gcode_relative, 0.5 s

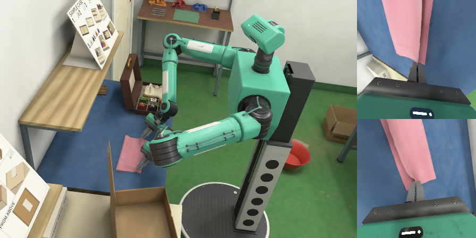R 541 -23 813, 55 21 -81, 84 -11 54, 2. L 525 198 813, 55 26 -80, -84 16 -52, 2. Base. Camera 417 1350 2007, -3 -79 -61, -99 -6 13

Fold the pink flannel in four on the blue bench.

T1 G91 G1 X-5.9 Y0.4 Z-7.5 A-0.3 B-1.5 C-0.5 S2.9
T2 G91 G1 X-5.5 Y-0.2 Z-8.3 A0.1 B-1.2 C-0.6 S2.8
